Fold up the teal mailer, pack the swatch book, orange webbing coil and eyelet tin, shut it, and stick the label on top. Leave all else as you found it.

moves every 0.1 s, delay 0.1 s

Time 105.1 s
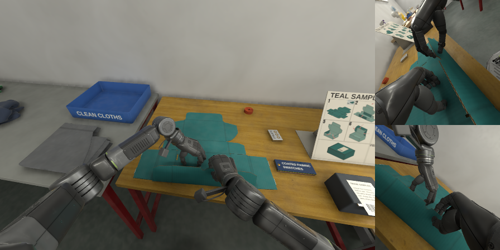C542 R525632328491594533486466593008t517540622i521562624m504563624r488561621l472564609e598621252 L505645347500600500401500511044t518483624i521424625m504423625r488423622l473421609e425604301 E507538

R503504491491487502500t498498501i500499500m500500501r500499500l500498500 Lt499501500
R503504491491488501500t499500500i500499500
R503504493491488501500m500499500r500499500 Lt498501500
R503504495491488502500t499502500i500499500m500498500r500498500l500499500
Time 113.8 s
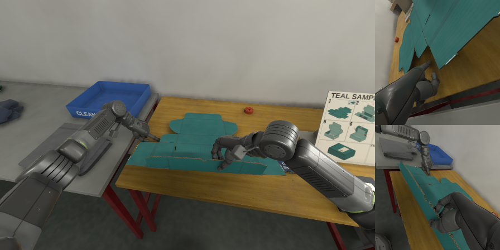C542 R526613325479597491452497588000t521530626i523547620m505536606r487604622l472601604e609598268 L444648383480597516402481493000t531419591i527354595m506467571r492473570l482473574e413592302 E507538

R501507497 L515499497m500497496r499497497l501499496
R501522495 L508499498m500497497r499497497l501499496
R500533493 Lm500497497r499497497l501499496
R499536493 Li501499498m500497497r499497497l501499496
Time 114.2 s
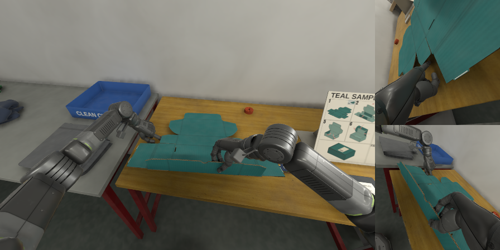C542 R526622324479597491452497588000t521530626i523547620m505536606r487604622l472601604e610601264 L448648382480596516402481492000t531419591i526354595m505462566r491469565l482471569e414592302 E507538

R499532495 L502495498i502497495r499497497l501499496
R500527496 L505490496500499500500i502496494r500497497l501498496
R500524497 L509484493498496501500r500497497l501498496
R501523498 L512478489496493503500i501496494r499497497l501498497
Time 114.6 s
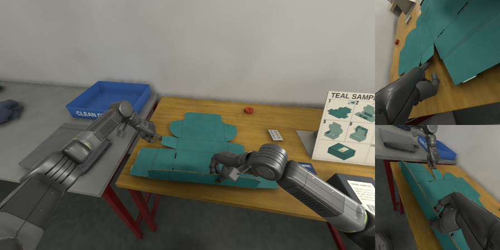C542 R526634323478597491452497588000t521530626i523547620m505535605r487604622l472601604e610606259 L451644381478597515403480490000t531419591i528353592m505460564r491465560l481470564e413592302 E507538

R501517498 L515476487495490504500i500496494l500498497e495491502
R500508499 L518478485495489505500i499496493l500498497
L521482485494489504500i498496494l500498497
L524487486494489504500i498498496l500498497
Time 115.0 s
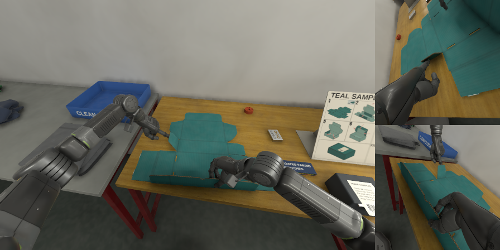C542 R526637323478597492452496588000t522530626i523546619m505535604r487604622l472601604e609607258 L456636376471596505406473479000t531419591i527351589m505460564r490463558l481467560e412589304 E507538

R501506498 L526491486494489504500l500498497
L527495486493489503500i501499498l500498497
L527501487494491503500i504498497l500498497
L526507489495493503500i507497495l500497498
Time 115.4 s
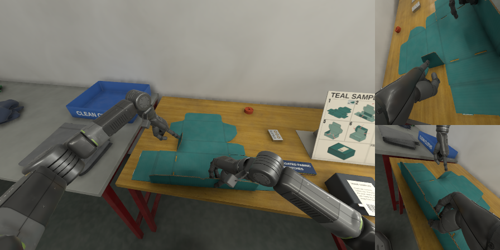C542 R526637323478597492452497588000t522530626i523546619m506535604r487604622l472601604e609607258 L467633369466594491412465467000t531419591i525351590m505460564r490462558l480465557e418589306 E507538

L523512492497495501500i507498496l500498498
L518516495i505501500
L506508499i500504506
L489488502501502500500i495510513
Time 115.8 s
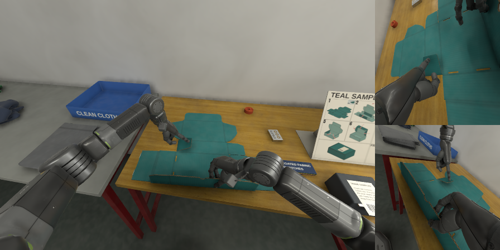C542 R526637323478597492452497588000t522530626i523546619m506535604r487604622l472601604e609607258 L476639366465593485415463463000t531419591i532351588m505460564r490463558l479463555e423591307 E507538

L476475506503505499500i491510513
L470476510505508497500i489511512
L466480514506510497500i496503503
L464483516507512496500i502497497
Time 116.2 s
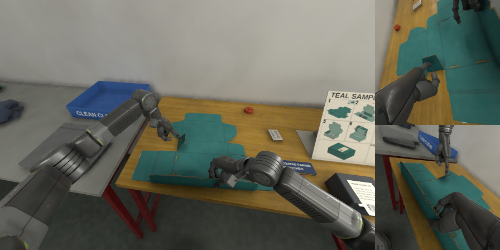C542 R526637323478597492452497588000t522530626i523546619m506535604r487604622l472601604e609607258 L464630371467594495410467470000t531419591i521363603m505460564r490463558l479463555e415587306 E507538

L467485503i505494494
L474489478499499500500
L479490460496494503500i502498498e465499479
R501505498 L481491454495492503500e465497477
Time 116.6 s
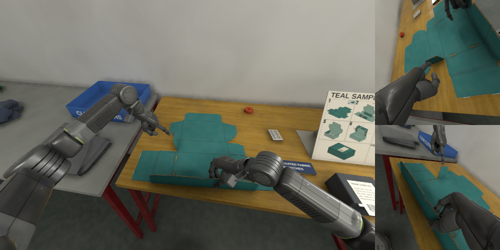C542 R526637323478597492452497588000t522530626i523546619m506535604r487604622l472601604e609607258 L453625367469595498409470473000t531419591i526357598m505460564r490463558l479463555e403586299 E507538

L481491454494491503500
L481491454494491503500
L485493454495493503500
L492496454497496501500
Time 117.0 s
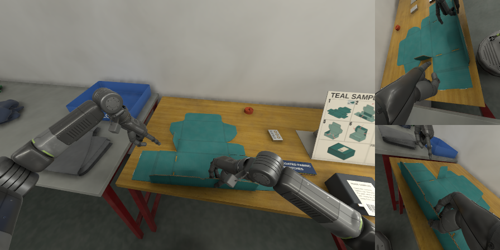C542 R526638323478597492452497588000t522530626i523546619m506535604r487604622l472601604e610607258 L444621344465593487414463464000t531419591i527356597m505460564r490463558l479463555e389584289 E507538

L497499454
L498500455
L498501456
L499504457
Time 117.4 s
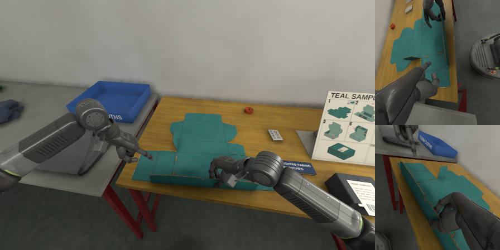C542 R526638323478597492452497588000t522530626i523546619m506535604r487604622l472601604e610607258 L442621327465593486415463463000t531419591i527356597m505460564r490463558l479463555e379582277 E507538

L502513465
L506524478
L508529495
L509526514
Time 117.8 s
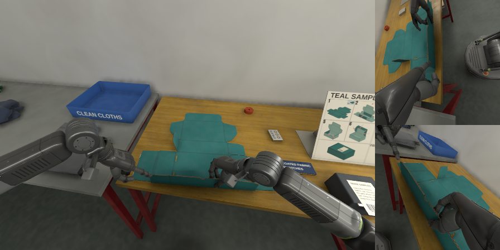C542 R526638323478597492452496588000t522530626i523546619m506535604r487604622l472601604e610608259 L444630315465593486415463463000t531419591i527356597m505460564r490463558l479463555e376582271 E507538

L510517527
L513507531
L518502529i499498497
L525500524i498496494
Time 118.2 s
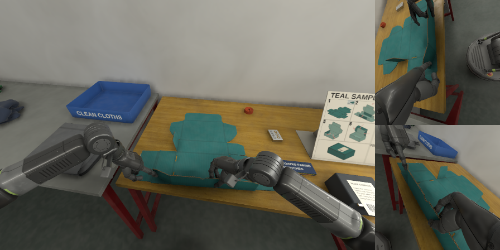C542 R526638323478597492452496588000t522530626i523546619m506535604r487604622l472601604e610607258 L448635325465593485415462463000t531419591i528357598m505460564r490463558l479463555e385589280 E507538

L531499517i497496494
L535499509i497497495
L535499498i498499498
L533499489i500501501
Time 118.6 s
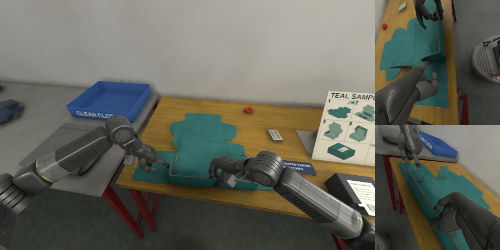C542 R526638323478597492452497588000t522530626i523546619m506535604r487604622l472601604e609607258 L461635331465593485415462463000t531419591i524355593m505460564r490463558l479463555e395594289 E507538

L528499483i503504506e513505508
L520499481i506504506
L506499491i508505506
L490500509i507504504
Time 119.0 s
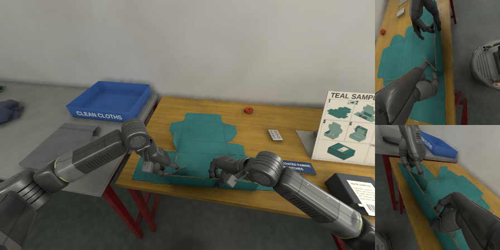C542 R526638323478597492452497588000t522530626i523546619m506535604r487604622l472601604e609607258 L471635325465593486415462463000t531419591i527358598m505460564r490463558l479463555e399596291 E507538

L477500519t500500498i504501501
L470499518t500500499i498497497
L467499509t500500501i494494494
L466499499t500500501i495497496
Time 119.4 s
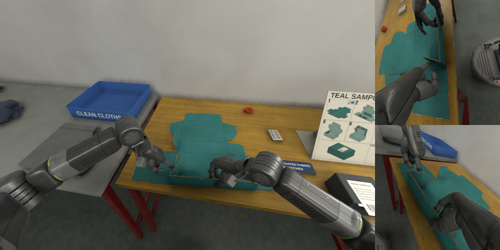C542 R526638323478597492452497588000t522530626i523546619m506535604r487604622l472601604e609607258 L459635331465593485415463463000t531419590i529357598m505460564r490463558l479463555e393593287 E507538

L474500495
L488499497i500501500
hold
hold
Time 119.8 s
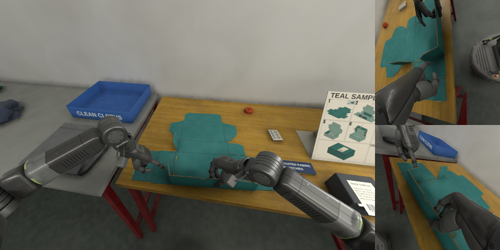C542 R526638323478597492452497588000t522530626i523546619m506535604r487604622l472601604e610607258 L452635330466593486415463463000t531419591i527357596m505460564r490463558l479463555e388591283 E507538

hold
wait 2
L501500501
hold
hold
